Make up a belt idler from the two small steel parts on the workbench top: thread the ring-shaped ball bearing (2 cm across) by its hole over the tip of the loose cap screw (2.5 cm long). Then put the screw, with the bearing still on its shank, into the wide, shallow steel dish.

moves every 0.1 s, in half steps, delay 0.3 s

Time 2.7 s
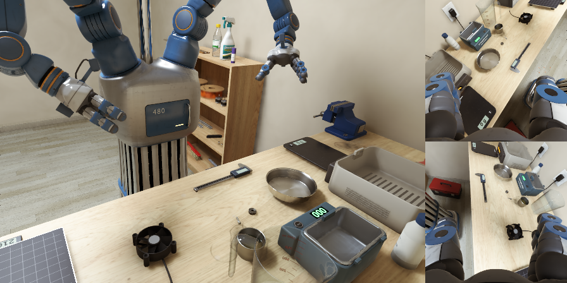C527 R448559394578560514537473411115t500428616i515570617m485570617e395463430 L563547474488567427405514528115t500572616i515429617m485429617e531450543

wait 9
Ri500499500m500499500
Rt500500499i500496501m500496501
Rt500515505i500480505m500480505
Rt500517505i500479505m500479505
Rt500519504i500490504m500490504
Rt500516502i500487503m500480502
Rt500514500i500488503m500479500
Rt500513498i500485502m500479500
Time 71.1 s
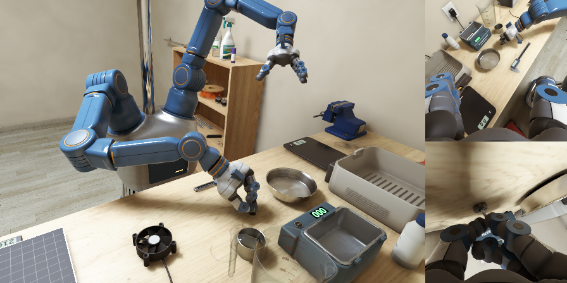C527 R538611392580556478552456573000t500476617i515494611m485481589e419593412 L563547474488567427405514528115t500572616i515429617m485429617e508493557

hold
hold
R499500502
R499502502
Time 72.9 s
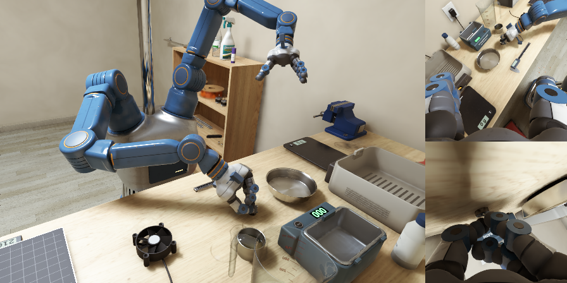C527 R537613392580556478552456573000t500479616i516493610m484481588e418594413 L563547474488567427405514528115t500572616i515429617m485429617e508493557

Rt500510492i499513503m500516517
Rt500505492i499522502m500531521
Rt500498493i499527501m500539522
Rt500488497i499529502m501535515
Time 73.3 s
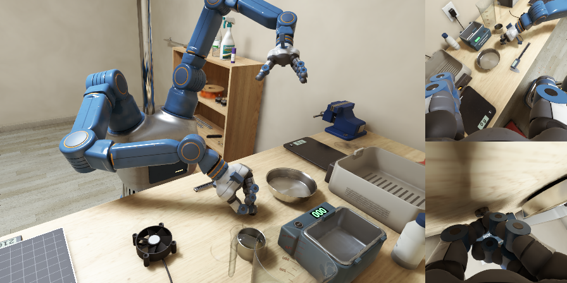C527 R537613392580556478552456573000t500479616i516492609m484481588e418594413 L563547474488567427405514528115t500572616i515429617m485429617e508493557

Rt500486498i500522501m501528507
Rt500489499i500515500
Ri500511499m501513501
hold
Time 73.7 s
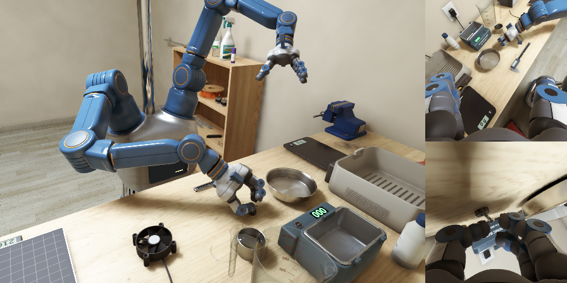C527 R537613392580556478552456573015t500478609i515516610m484513608e418594413 L563547474488567427405514528115t500572616i515429617m485429617e508493557

Ri500504500
hold
hold
hold
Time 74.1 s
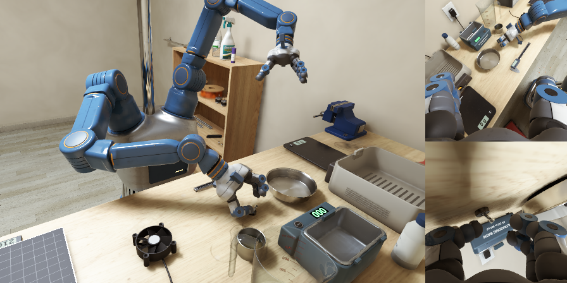C527 R537613392580556478552456573036t500469608i515528609m485528609e418594413 L563547474488567427405514528115t500572616i515429617m485429617e508493557

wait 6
R491482503
R485466504
R488458504
R494460501501500503500
R501476498502498516500
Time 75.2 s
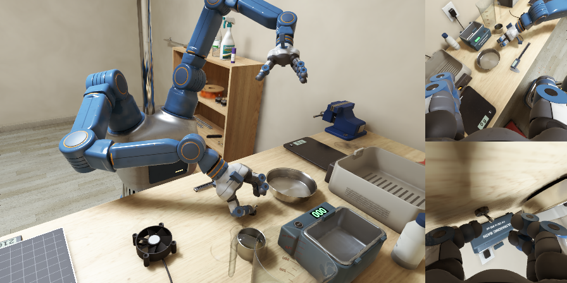C527 R537612392580556478552456573038t500469608i515529609m485529610e417593412 L563547474488567427405514528115t500572616i515429617m485429617e508493557

R503494495504494529500
R505504493505494535500
R503506492505494535500
R503506492506494538500
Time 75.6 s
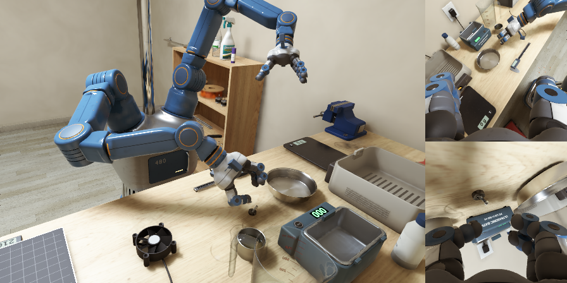C527 R535604392577560479553458573038t500469608i515529609m485529610e418586411 L563547474488567427405514528115t500572616i515429617m485429617e508493557

R505504493506494538500
R505504496504494537500
R505504493505494535500
R505506493505494535500
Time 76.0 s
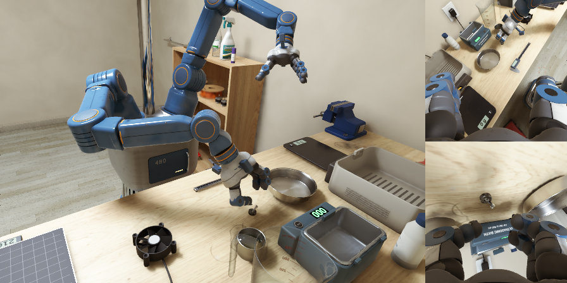C527 R536606390559579485560470574038t500469608i515529609m485529610e429576412 L563547474488567427405514528115t500572616i515429617m485429617e507493557

R503506495504494534500
R501502498503496521500
hold
hold
